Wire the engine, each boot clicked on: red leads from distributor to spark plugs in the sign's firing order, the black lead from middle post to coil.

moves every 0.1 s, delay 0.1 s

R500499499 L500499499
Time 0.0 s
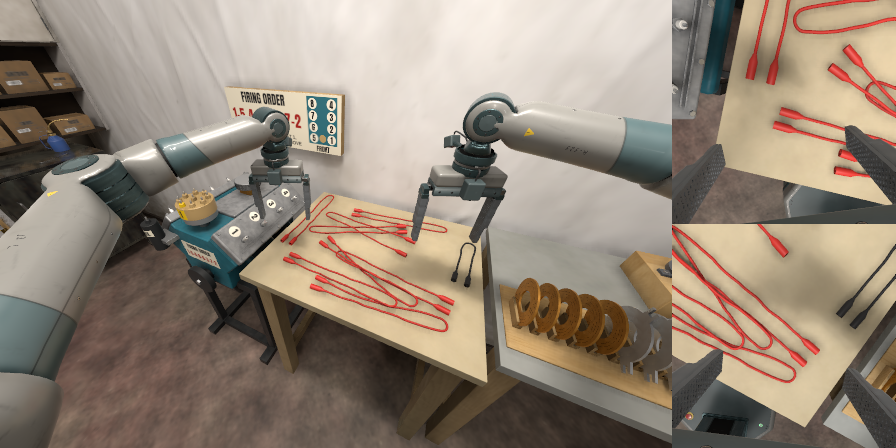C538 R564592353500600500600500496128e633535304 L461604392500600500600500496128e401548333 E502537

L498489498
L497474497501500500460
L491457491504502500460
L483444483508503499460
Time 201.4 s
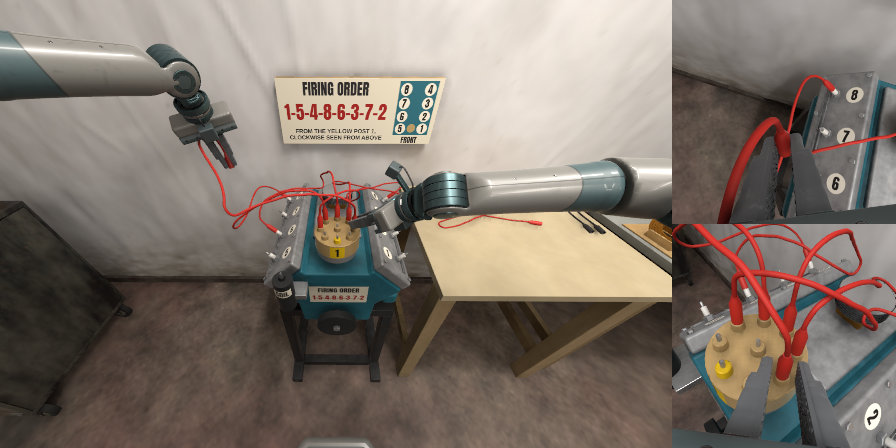C541 R514602371448567553571500570025e630542312 L422578407497590544589483542014e378509305 E500540

R528437471 L512533521494475487500e526520530
R528429472 L514539525495472485500e528526533
R532425476498503499500 L516546528496470483500e528532533
R539426481497507497500 L517552529497470483500e527537532
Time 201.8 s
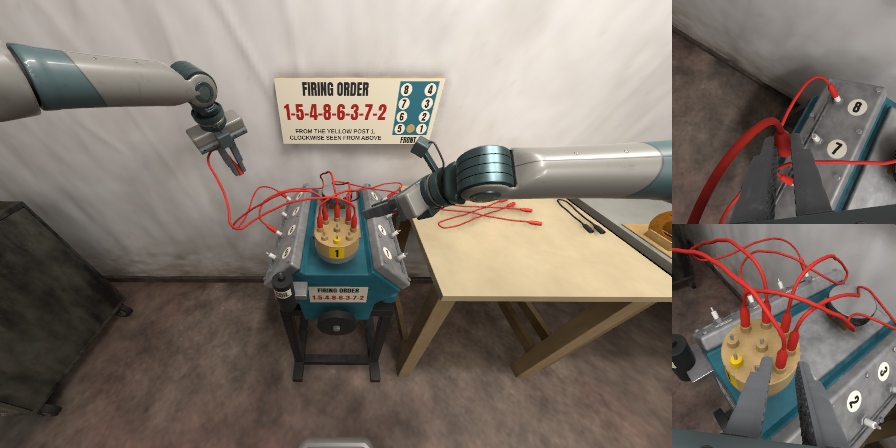C541 R523583362448567553571500570025e639528298 L425589414499593536571475566014e387516316 E500540

R552434487493514495500 L518557527498473485500e525539529
R566445492490520493500 L519560525500477487500e524541528
R578459497487525491500 L518561521501483491500e522540524
R584470500485529491500 L517559517501488493500e520540521
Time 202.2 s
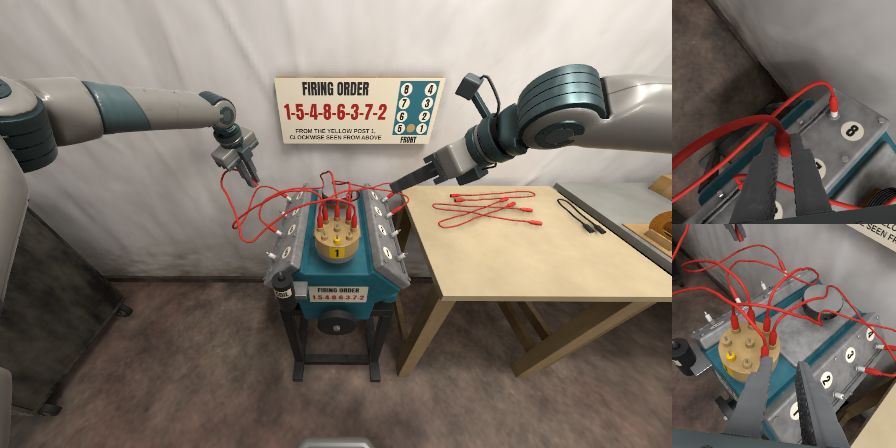C541 R540563358460573555581501559025e645518285 L431606423504594534544467584014e394527324 E500540

R582479502484529492500 L515553512e516540518
R574485502485527493500 L513547509e513540515
R561489502487523495500 L511539506
R548491501490518496500 L508531504
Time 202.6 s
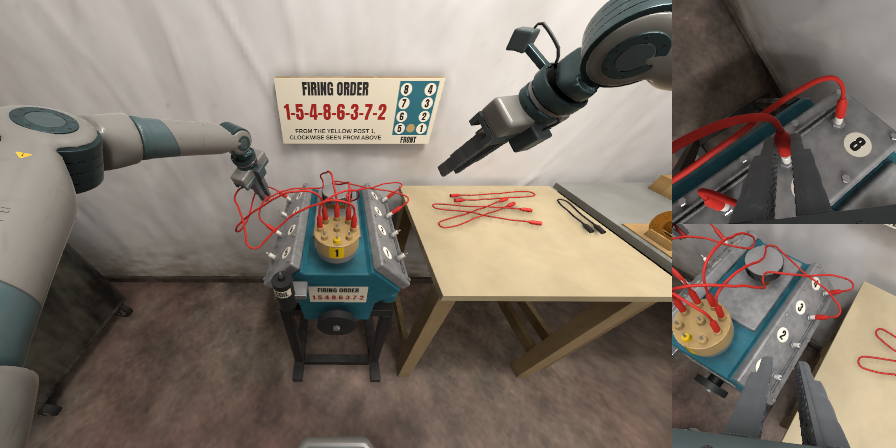C541 R564557359481584551594501533025e647515278 L436623427506593535536465587014e398538329 E500540

R531494500493512497500 L505519502
R517497499 L502509500
hold
hold
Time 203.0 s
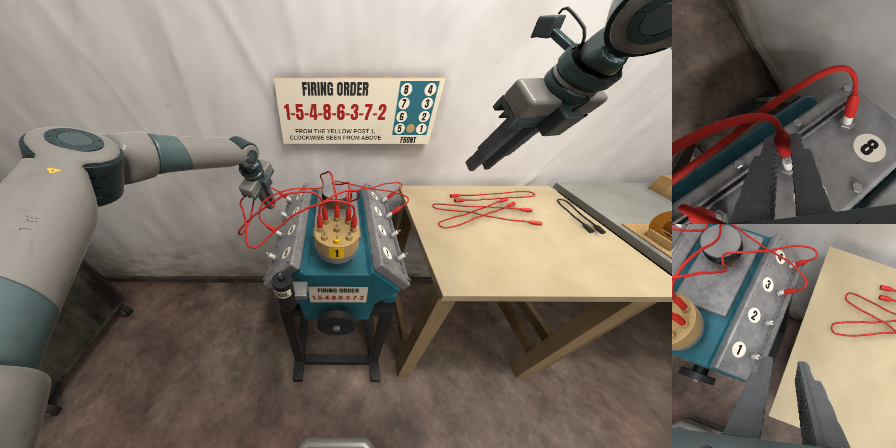C541 R574555359490588546598501520025e647514277 L437630428506593536536465586014e399542330 E500540

hold
L499499499500499500500
hold
L500499499
L500499499500500500500
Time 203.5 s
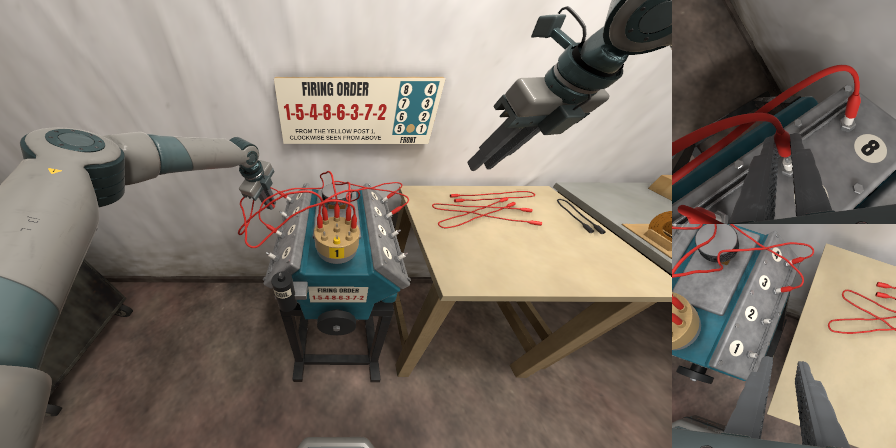C541 R574555360490588546598500520025e647514278 L437630428506593536535465587014e399542330 E500540

hold
hold
hold
R498499499
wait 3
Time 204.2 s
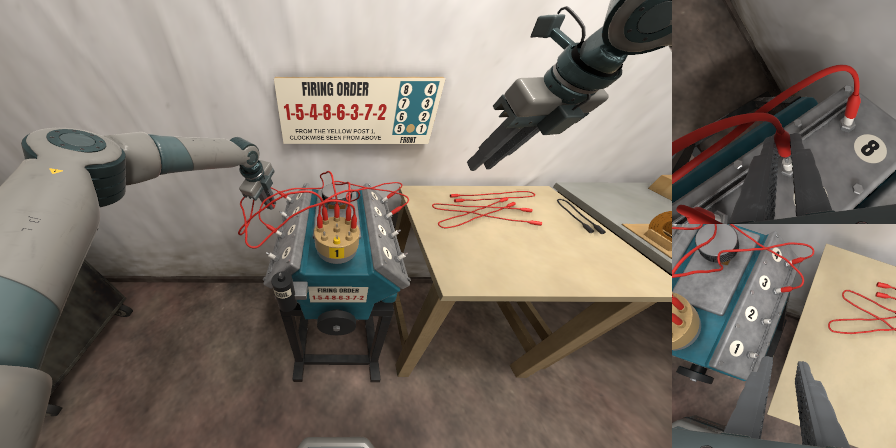C541 R574555360490588546598500520025e646514278 L438630428506593536535465587014e400542330 E500540

hold
L503503498
L506506497
L509510497
L510510498
L511511498
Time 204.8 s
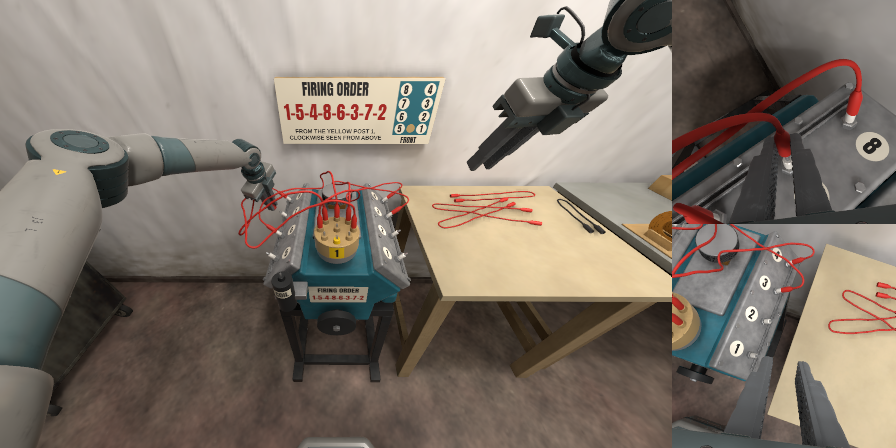C541 R574555360490588546598500520025e646514278 L439632428506593536535465587014e400543330 E500540

L511510499
L511511498500501499500
L511510498500501498500
L515513498499502497500
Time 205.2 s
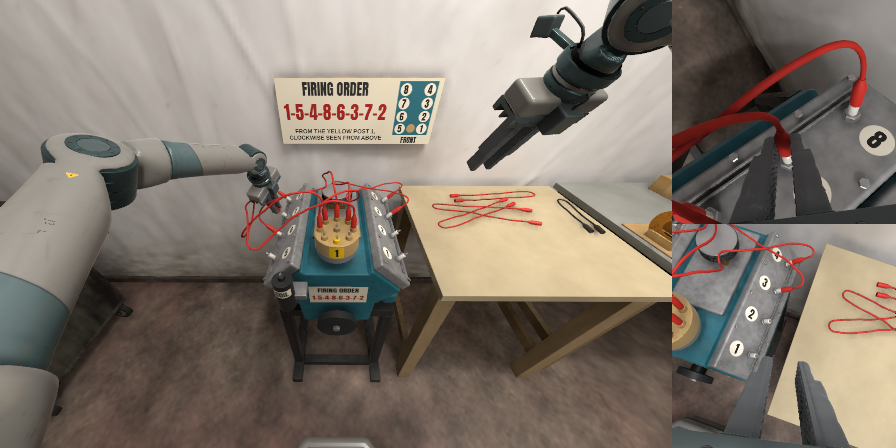C541 R574555360490588546598500520025e646514278 L442636428505593536535465587014e403545331 E500540

L519516496498502496500
L520517496498502495500
L519516496
L510508496498502498500
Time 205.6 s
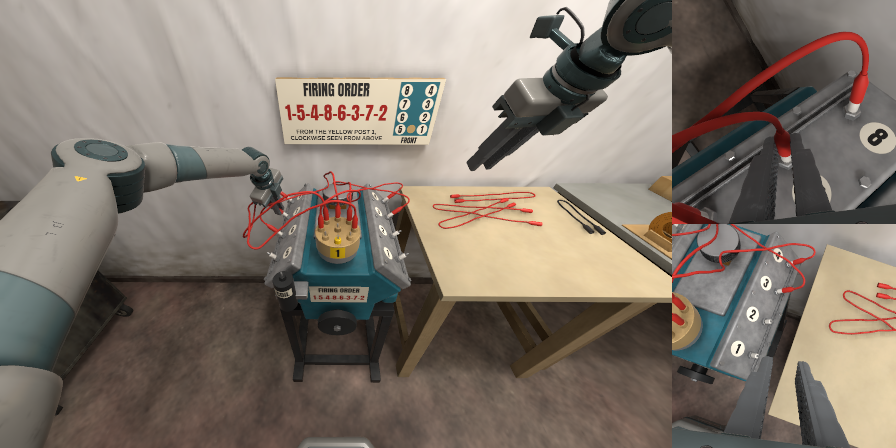C541 R574555360490588546598500520025e647514279 L445637429507593536535464586014e404547333 E500540

L502503496499501500500e502501501
R502500501 L499500497499501501500e501499500
L497498497e500498500
L498497497
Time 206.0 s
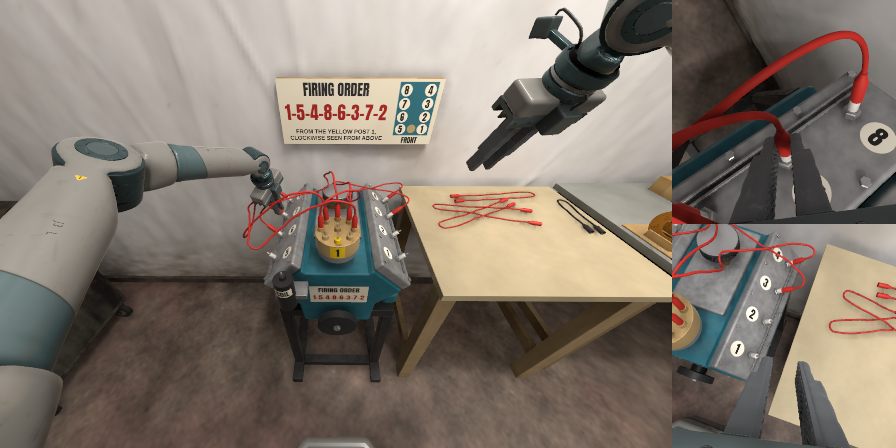C541 R574555360491588546598500520025e647514279 L444637429506593536535464586014e404546332 E500540

hold
hold
hold
L500497498500500500511
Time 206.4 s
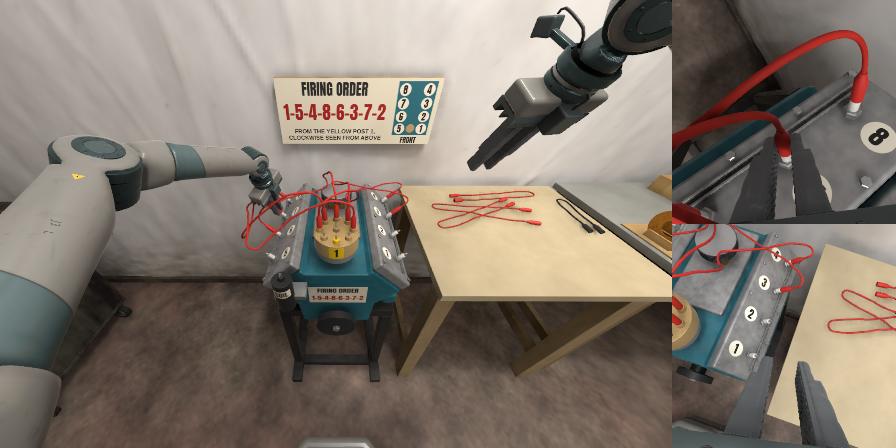C541 R574555360490588546598500520025e647514278 L443637428506593536536465587014e403545331 E500540

hold
hold
hold
L499493496
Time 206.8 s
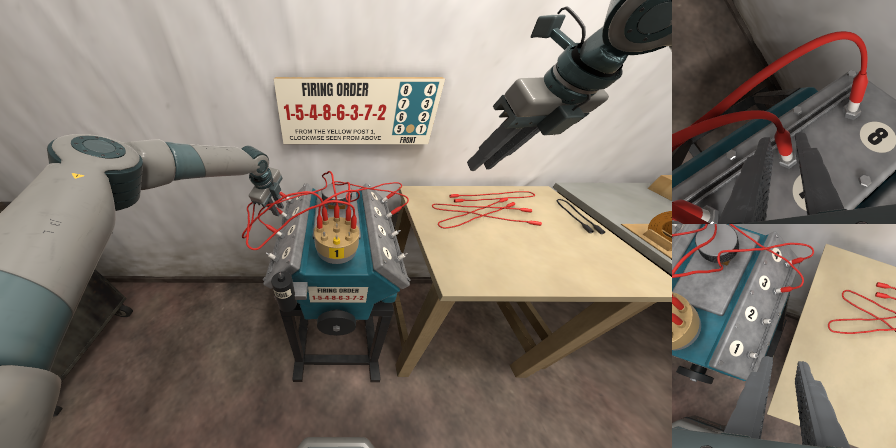C541 R574555360490588546598500520025e646514278 L443637428506593535536465587025e404545332 E500540

L498481492
L497463487
L496447482e484466488
L496432481e484459485
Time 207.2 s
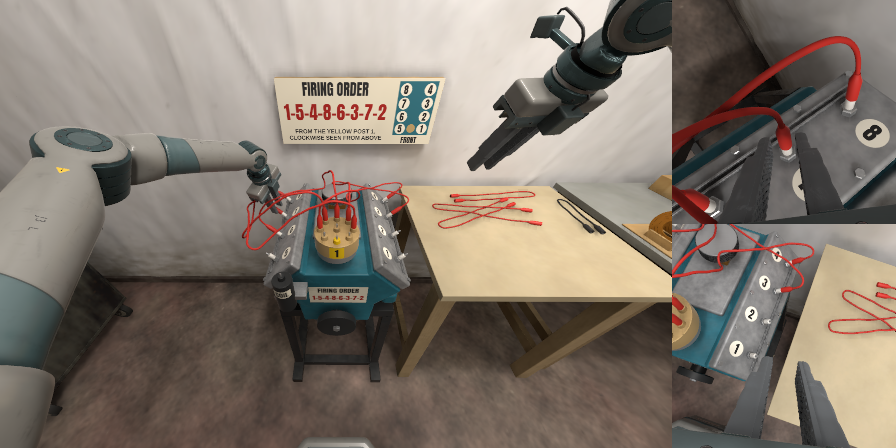C541 R574555360490588546598500520025e647514278 L443628425506593536536465587025e400539329 E500540

L496422480e485455482
L496416479500502500500e487453481
L495414477499505502500
L493417469499512504500
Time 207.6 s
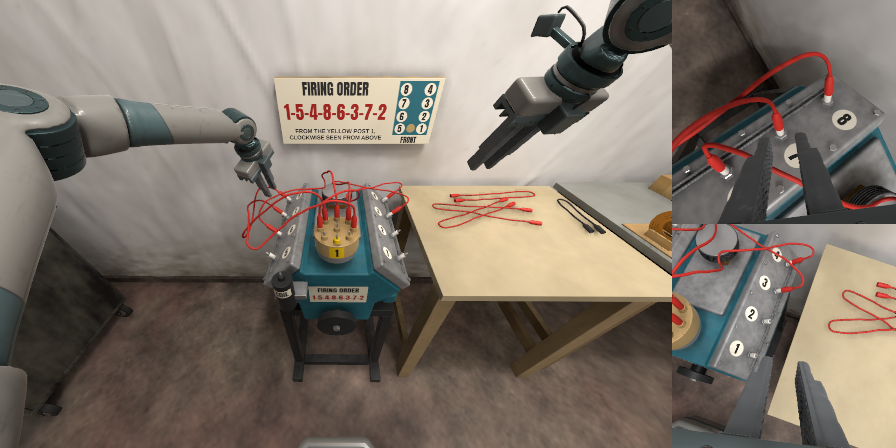C541 R574555360490588546598500520025e646514278 L442603419506593536537465586025e394523323 E500540

L489423458498521508500
L486433446498530512500e472465467
L482443438498537515500e468468463
R499499498500500500531 L480452434500541517531e464473460
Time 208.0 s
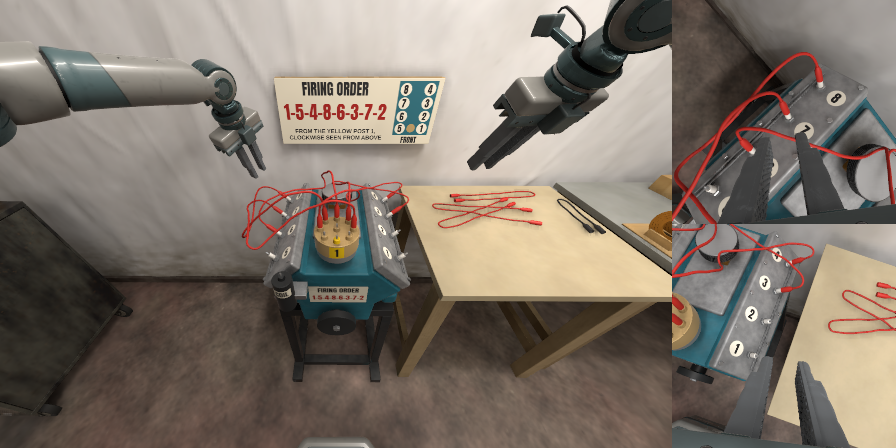C541 R574555360490588546598500520025e646514278 L439583408505594534557469576025e388514316 E500540

L479458432502544518500e460479457
L479462431504545518500e458485454
L480463431506545518500e456490450
L481463432508544516500e454497447
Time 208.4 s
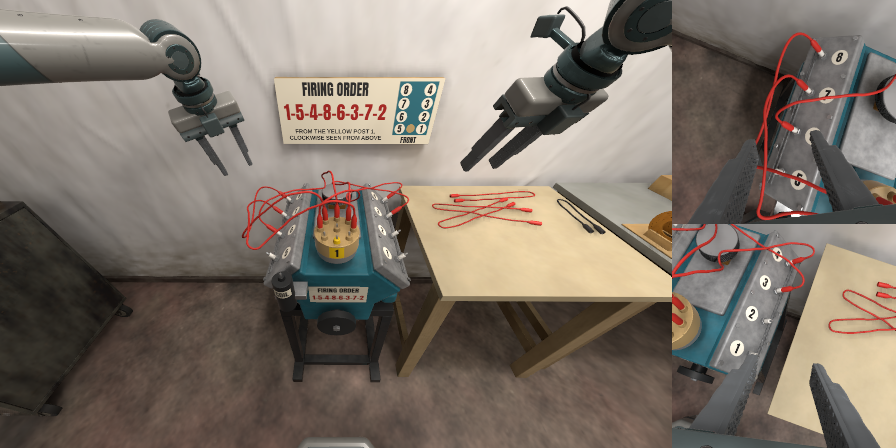C541 R574555360490588546598501520056e647514278 L432569385503594535592484535056e372505298 E500540

L482464434510543515500e454503446
L483467440510539512500e456510449
L486472449510533509500e462512454
L490479462508525506500
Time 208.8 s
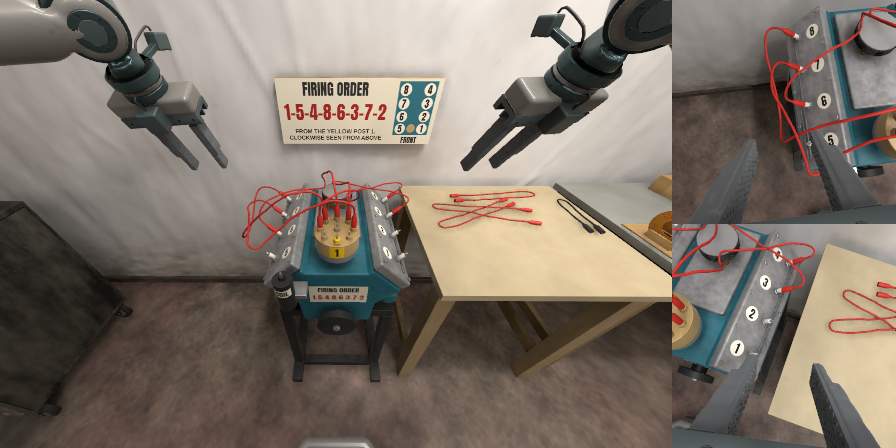C541 R574555360490588546598501520056e647514278 L427558366507590544600496492056e358507281 E500540

L495487477
hold
hold
L500499498
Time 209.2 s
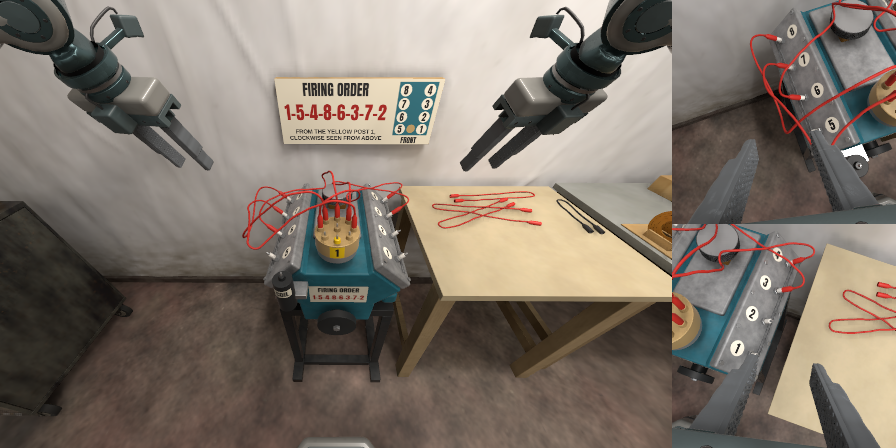C541 R574555360490588546598500520056e647514279 L426555361510588546598499479056e354509276 E500540

R500499499
hold
hold
hold
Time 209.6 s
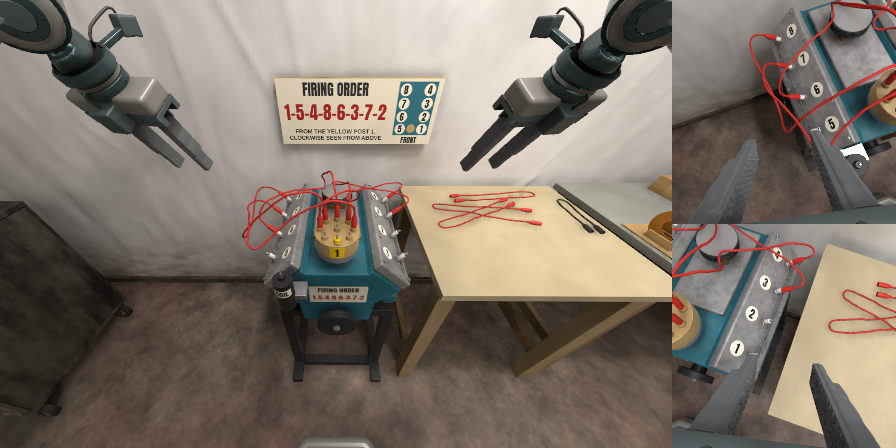C541 R574555360490588546598500520056e647514278 L426555360510588546598499479056e354509276 E500540

B501497500
B504490500
B507482500
L504499500500500501500 B510475500
B512468499
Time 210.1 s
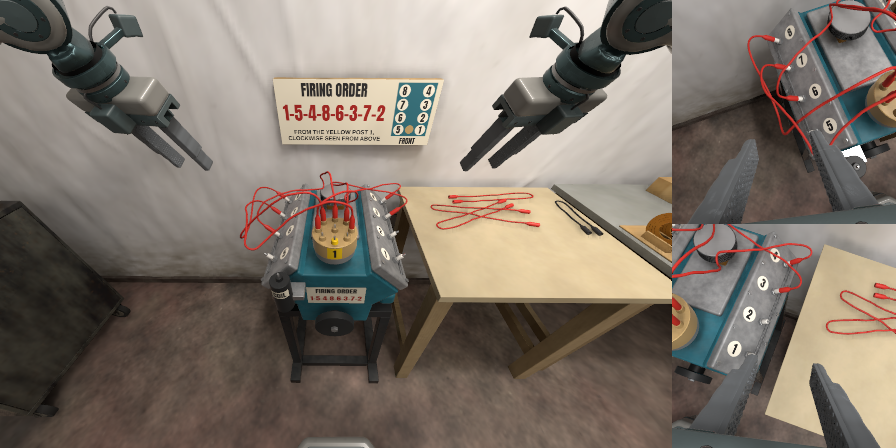C541 R574555360491588546598500520056e648514279 L426555361511588546598499479056e355509276 E500540

B515462499
B517456499
B520450500
B521445499
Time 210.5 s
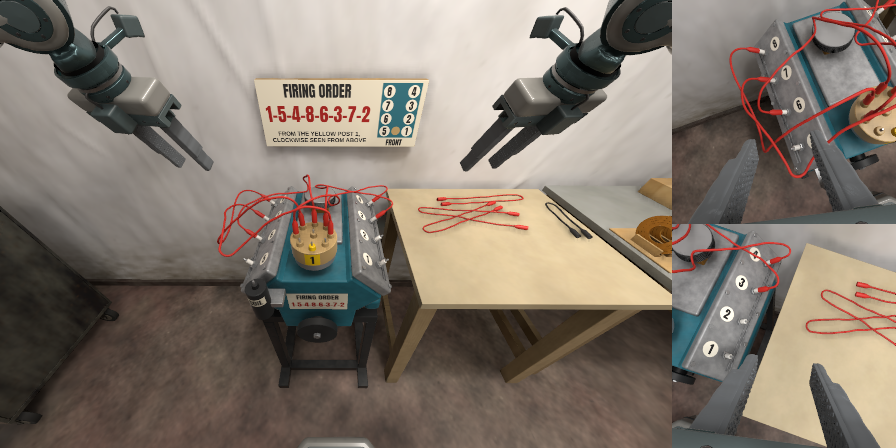C541 R574555360490588546598500520056e650514280 L426555361510588546598500479056e357509277 E500540

B523441499
B524438499
B526435500
B527433499
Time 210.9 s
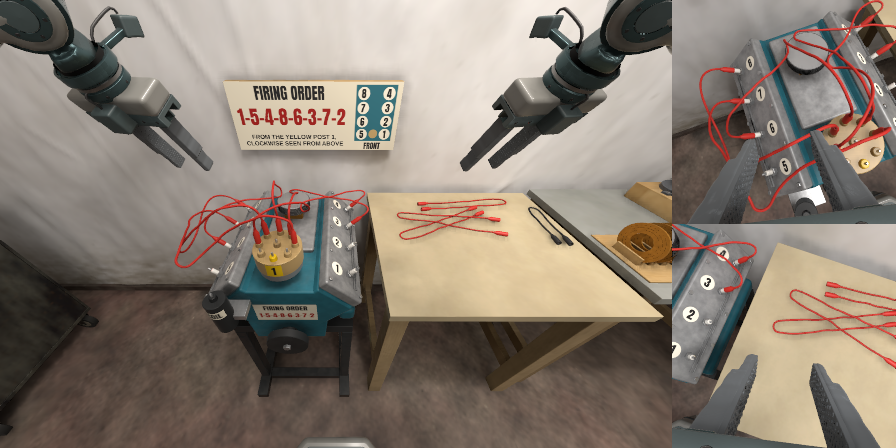C541 R574555360490588546598500520056e650514280 L426555361510588546598500479056e358509277 E500540

L500499499 B527431499
B527430499
B527431499
B527432499
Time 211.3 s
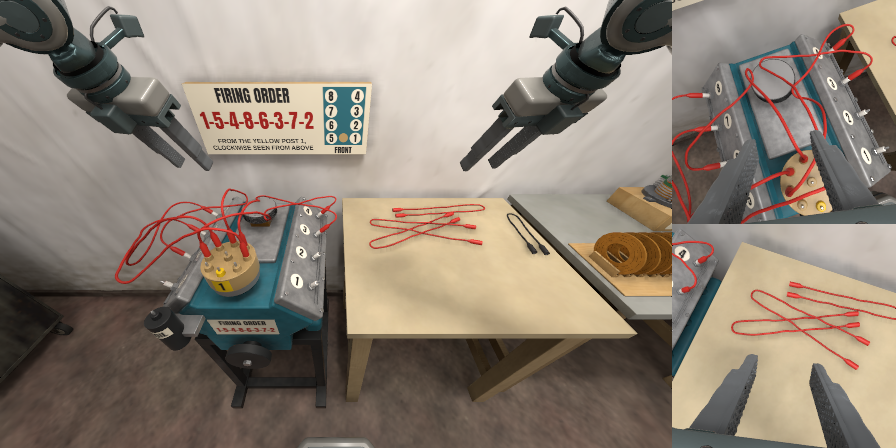C541 R574555360490588546598500520056e650514280 L426555360510588546598500479056e358509277 E500540

B526434499
B524436499
B523440499
B522444499
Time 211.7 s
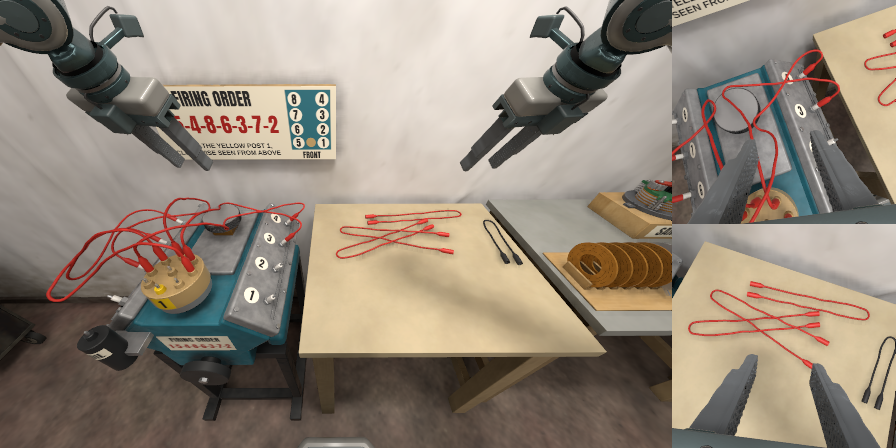C541 R574555360490588546598501520056e646514278 L426555360510588546598500479056e354509275 E500540

B521448499
B518453499
B516460500
B513467500
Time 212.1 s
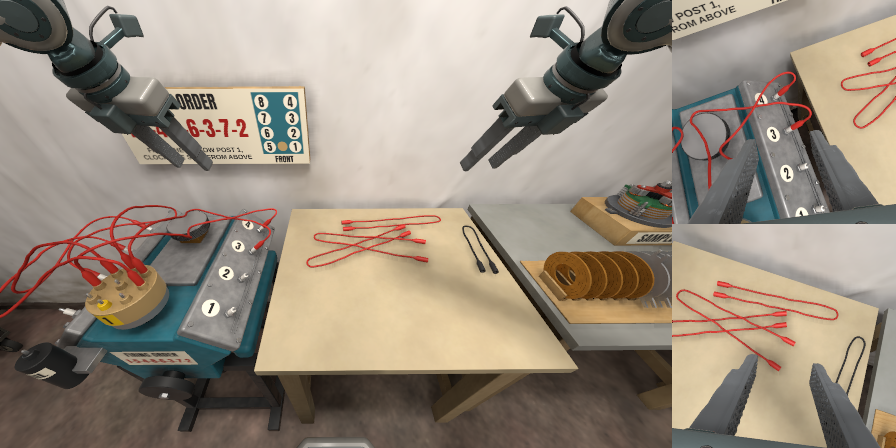C541 R574555360490588546598501520056e646514278 L426555360510588546598500479056e354509275 E500540

B511473500
B508479500
B505487500
B502494500
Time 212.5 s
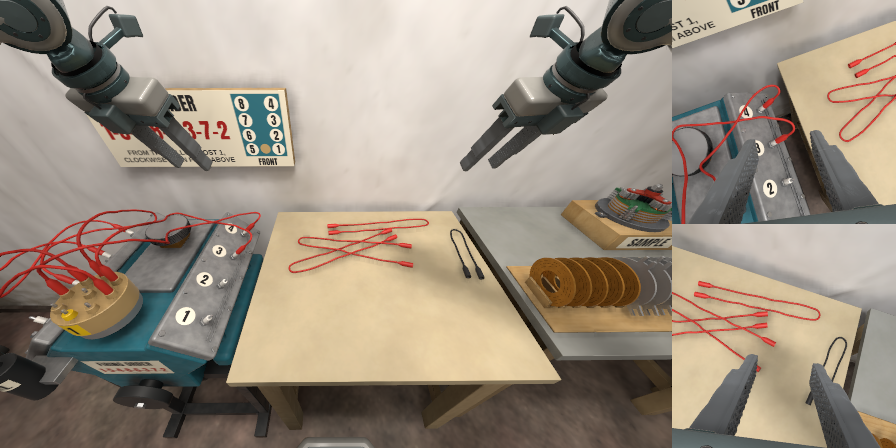C541 R574555360490588546598501520056e646514278 L425555360510588546598500479056e353509275 E500540

B505494500
B513485500
B524473500
B533463500
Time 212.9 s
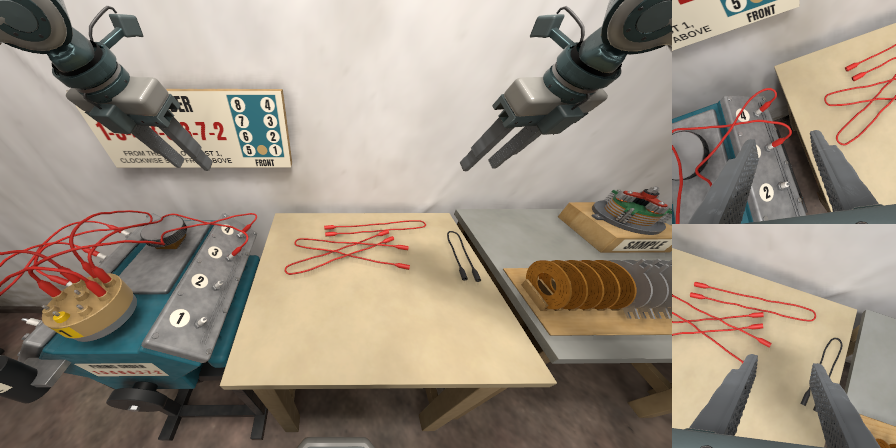C540 R574554360491588547598500520056e648514280 L426555361510588547598500479056e356509277 E500540

R508504504500500501500 B538457500
B539455500
B537458501
B532464501
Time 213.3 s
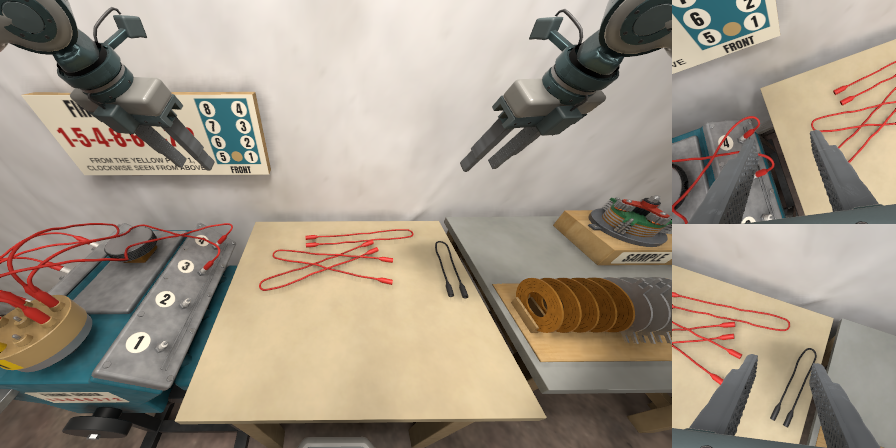C541 R574556360490588546598501520056e648514280 L426555361510588546598500479056e355509277 E500540

B524473501
B514485500
hold
hold
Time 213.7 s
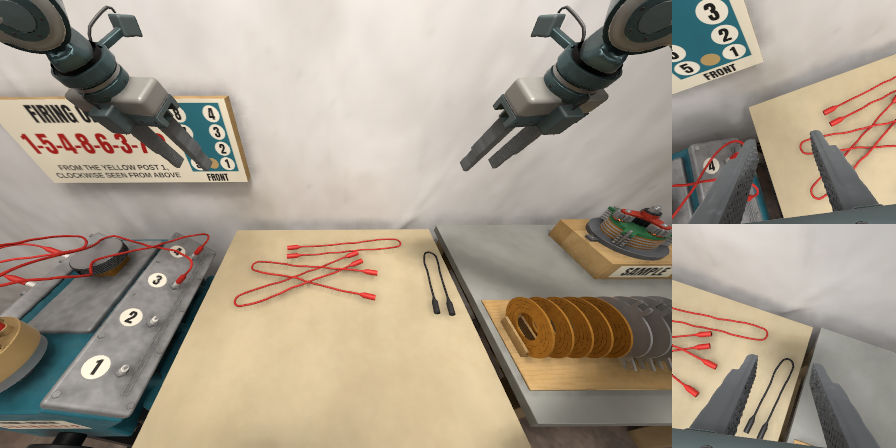C541 R573556359490588546598501520056e645514277 L425555360510588546598500479056e352509274 E500540

hold
hold
hold
hold
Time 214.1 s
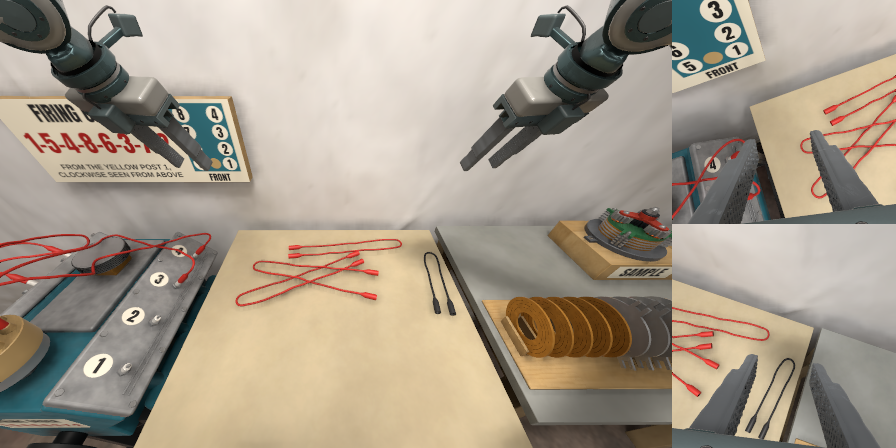C541 R574555360490588547598500520056e647514279 L426555360510588546598500479056e355509276 E500540

hold
hold
hold
hold
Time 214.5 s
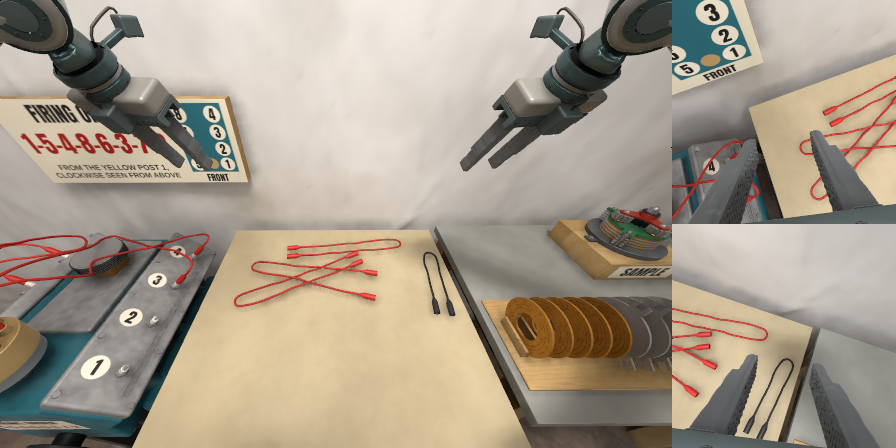C541 R574555360490588546598500520056e647514278 L426555360510588546598500479056e354509276 E500540

hold
hold
R485507501495507499500 L497502500498504501500
R469514502490515499500 L494504500495508501500
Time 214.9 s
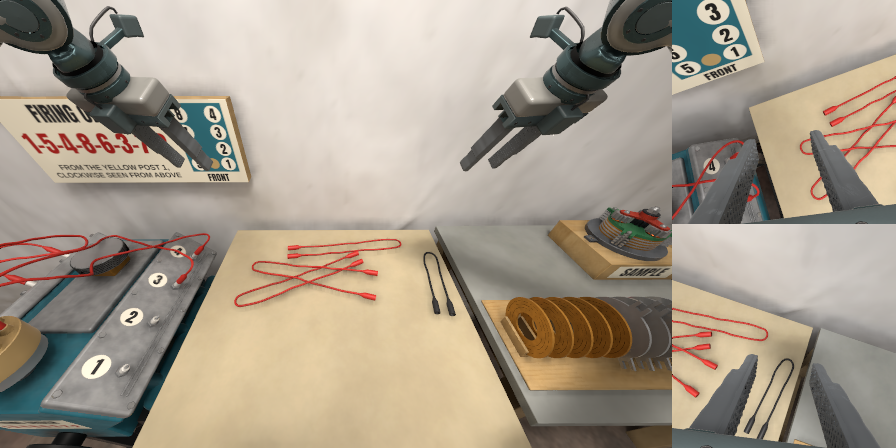C541 R574555360490588546598500520056e646514279 L426555360510588546598500479056e354509276 E500540

R450523505485523499500 L489508501492512502500
R438528507482528499500e431467561 L485511502490515503500
R431531506480531501500e421471564 L483513503489518504500
R427532505479533502500e417480563 L482513503488521505500
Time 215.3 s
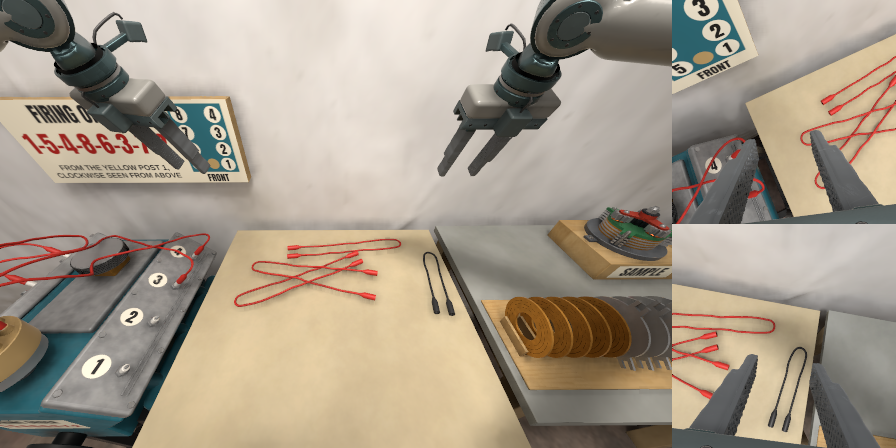C541 R562561362499593536600501500056e634506292 L423557361513591539595500469056e354511277 E500540

R425532505478534505500e419493560 L481514503488522506500
R423533505478534507500e422504556 L480514503488523507500
R421533506479534510500e428514550 L479514503488523508500
R420533507481534511500e434521545 L479514504488523509500
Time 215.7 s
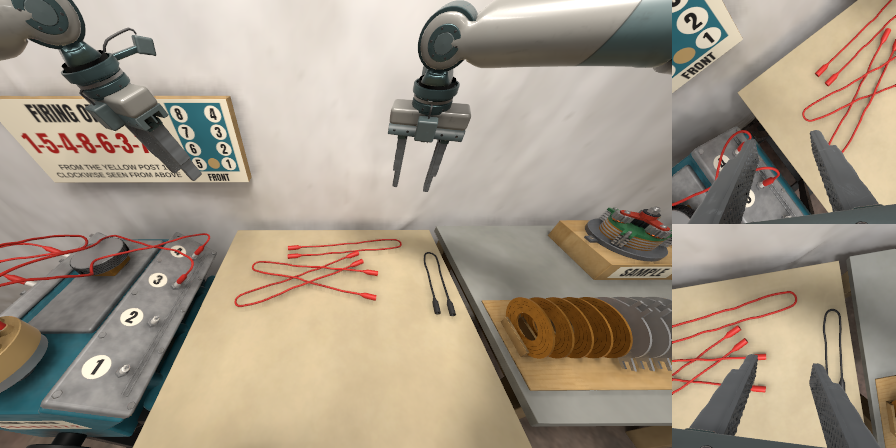C541 R536572364504600508592500460056e603502314 L417562362514597522584500446056e356513283 E500540

R419532507482534513500e442528540 L479514504489523510500
R419532508483534515500e449532535 L478514504489524511500
R418531509485534517500e456536531 L478513504490524512500
R418531511486535519500e463538527 L477513505491523512500
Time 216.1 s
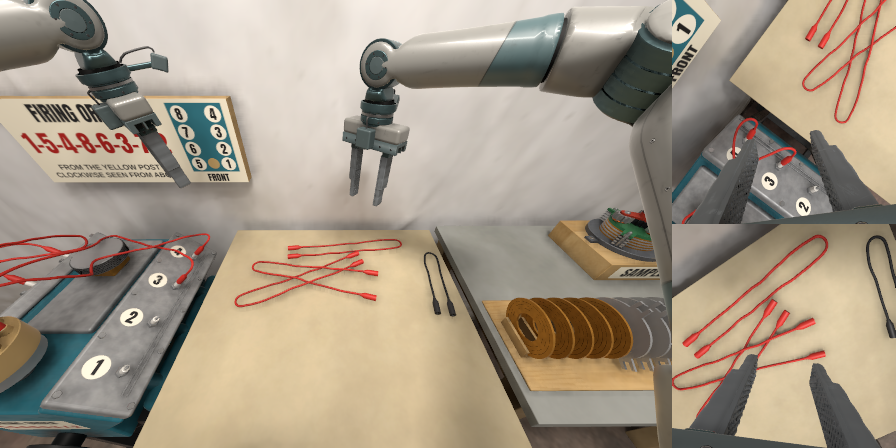C541 R511583366490599489571499430056e586511325 L410567364508600506567500426056e360513289 E500540

R417531512488534520500e469539523 L477513505492523513500
R419532513489534521500e476541520 L476513505493523513500
R423538513491532523500e484544518 L477512506493523514500
R430546513493529524500 L477511506494522513500
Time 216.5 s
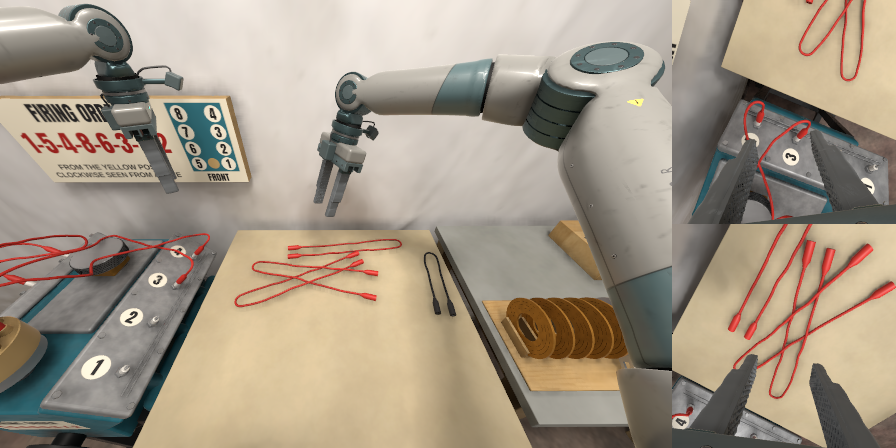C541 R485593370466593484541499409056e577522332 L402572366495600497547500412056e364513294 E500540

R443556511494524523500 L480510506495520513500
R456562509496518522500 L482509506497518511500
R471563505497512519500 L485507505498515510500
R483559503499507517500e511563506 L487506504499513509500
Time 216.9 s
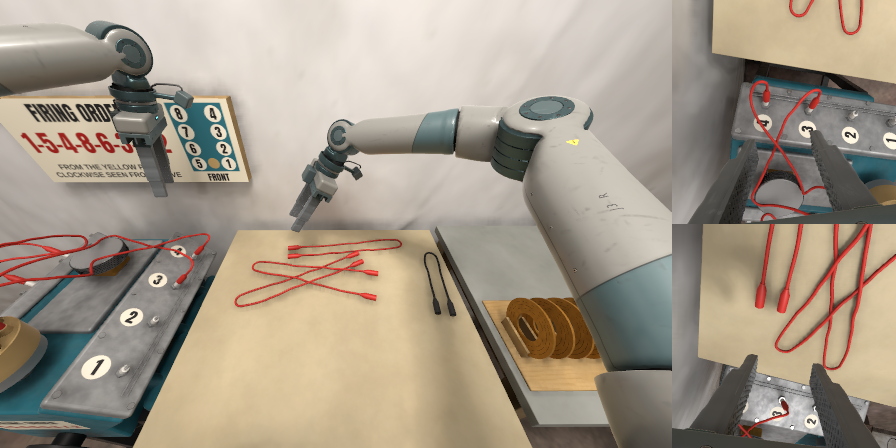C541 R467611374442581489517499402056e577540336 L395575368481598494527500404056e367514297 E500540

R492550500500504513500e511556503 L489505503499511508500
R498539500500502510500e509545501 L491504503499509506500
R500525499e506532499 L494502502499506504500
hold
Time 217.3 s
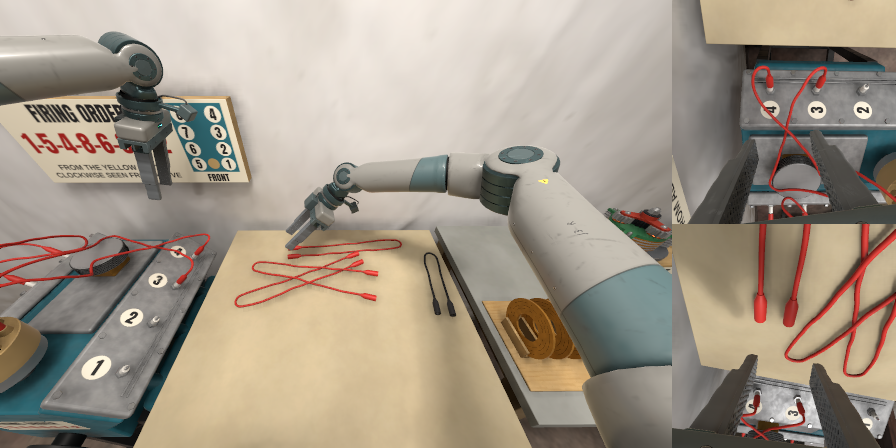C541 R463625374432573491513500401056e579553337 L392577369473596496516500401056e367514298 E500540

hold
hold
hold
L501499499
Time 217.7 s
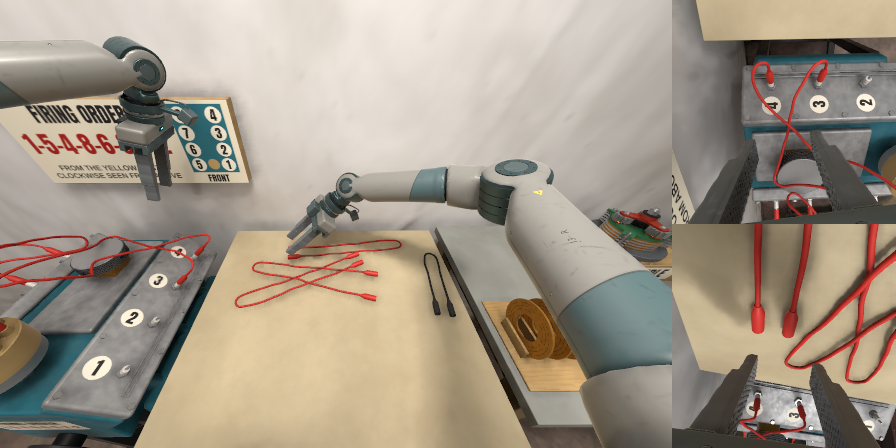C541 R463629374430571491513500401056e580557337 L391578370471596496513500401056e367515298 E500540

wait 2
R502499499
L502498499
R503499499
hold
L502499498
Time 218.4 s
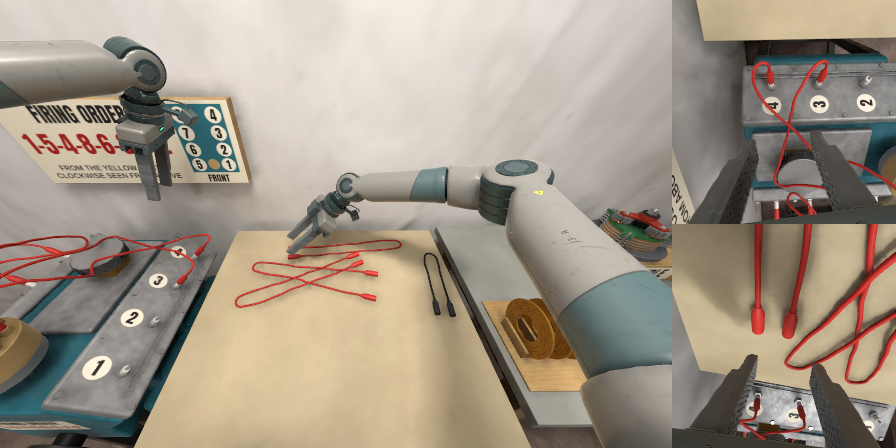C541 R464629374430571491513500401056e581557336 L391578370471596496513500401056e368515298 E500540

hold
hold
hold
R500509498500500499469
R499520497501500497500
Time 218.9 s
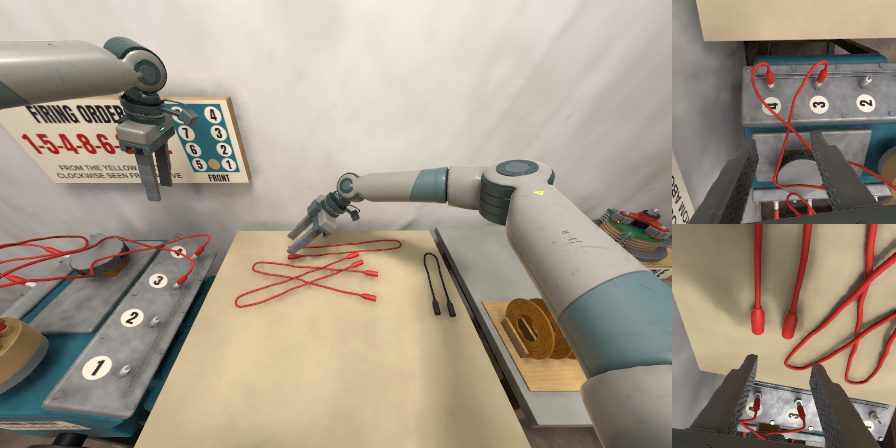C541 R464630374430571491513500401051e580557337 L391578370471596496513500401056e368515298 E500540

R499529497
R498530497
R499527498
R500521499
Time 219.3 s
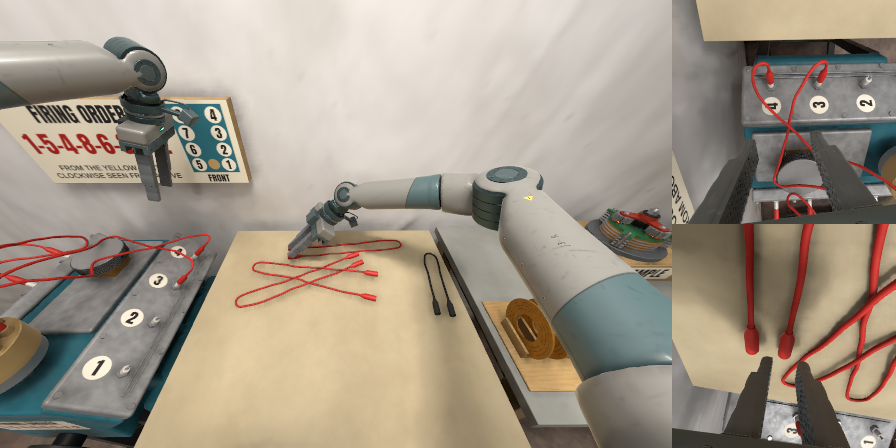C541 R463639374432573491513500401025e578562337 L391578370471596496513500401056e368515298 E500540

R501515499
R501508499
R501504499
R501501499500500500475
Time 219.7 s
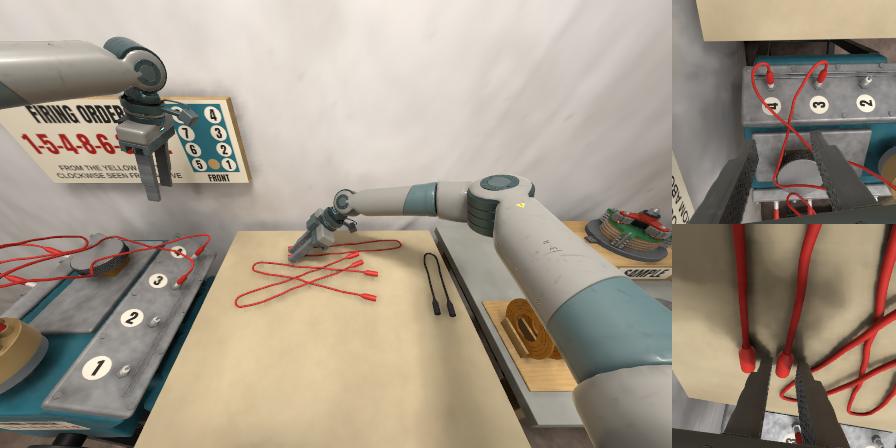C541 R463643374432573491513500401025e577565337 L391578370471596496513500401056e368515298 E500540

hold
hold
hold
R501497499
R502484497
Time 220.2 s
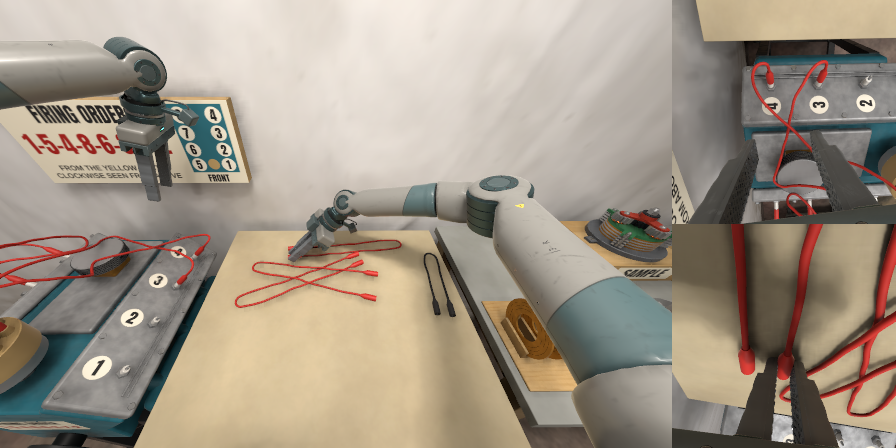C541 R463643374432573491513500401014e577565337 L391578370471596496513500401056e368515298 E500540

R503469494e504475501
R508454483500500498500e512459499 L501498499
R513449468500500497500e518446496
R520455450500500496500
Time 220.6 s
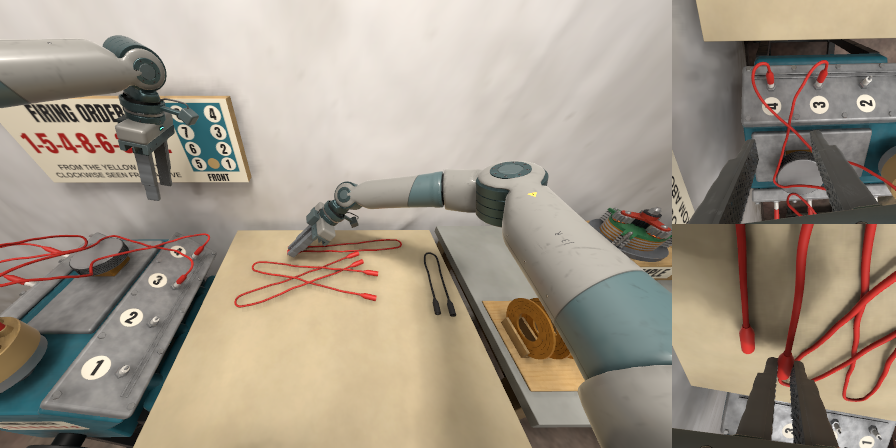C541 R465631370433574492512500401014e581553336 L391578370471596496513500401056e368515298 E500540

R526467436500499496500 L504499499
R530479427500499497500 L517503501500501502500
R531486423500499497500 L534509505500501504500e524496521
R531490424e515444482 L553515509500501506500e539494533
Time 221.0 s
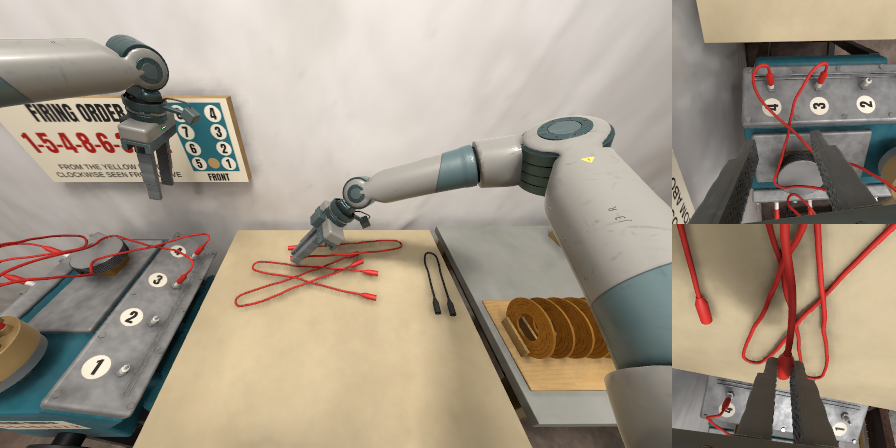C541 R473623350436576493512501401014e590535332 L395578371470595496513500401056e370514301 E500540

R529492428499499498500e505443482 L567519511499500508500e552494541
R526493437499500498500e497447483 L576521512499500508500e562498547
R521495448 L580523512499500509500e569502548
R514496465 L582523513499500509500e575506547
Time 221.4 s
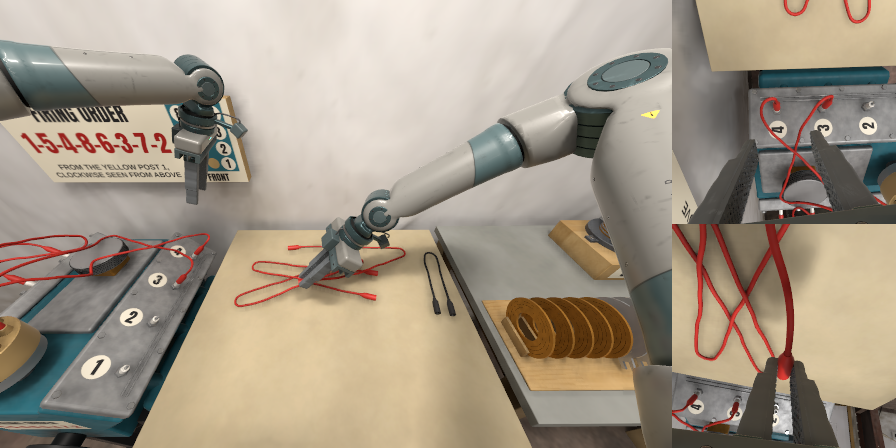C541 R481621330437577493512500401014e589516326 L416585375462592495513500401056e386512313 E500540

R507498480500499499500 L582523513499500509500e580510544
L583523514499500509500e585515541
L582525514500500509500e589519537
L579531513500501510500e591526533
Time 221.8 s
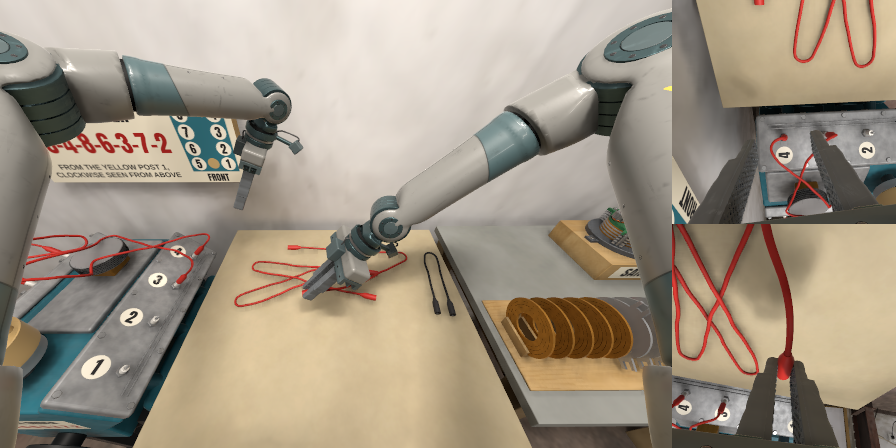C541 R482620326438578492513500401014e588511325 L441592379453588493513500401056e412515326 E500540

L572540511499501511500e591535528
R500499498 L559552508499501513500e587546524
L545562506499500514500e580555519
L529565504499500514500
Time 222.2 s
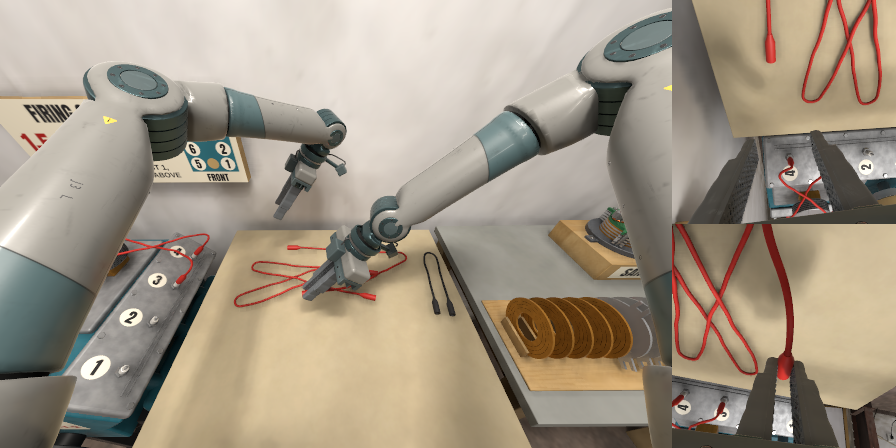C541 R482620325438578492513500401014e587511325 L459604382443582492513500401056e432523333 E500540

L516562502499500513500
L506552500499501511500
L501542499500501508500
L499527498500501505500
